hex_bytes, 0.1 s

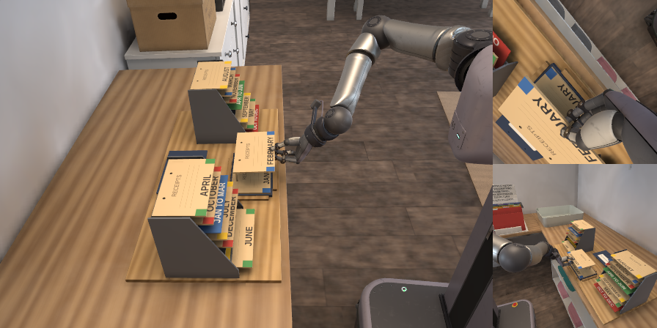R 34 700 900, -99 10 10, 10 99 3, 0, tips 13 33 104, 20 45 105, 4 45 104, -8 32 49. Base. Camera 1561, -4 64 77, 100 6 0

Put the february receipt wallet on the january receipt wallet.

7FE80B81B800800800FFF800800800800800800800800800800800800800800800
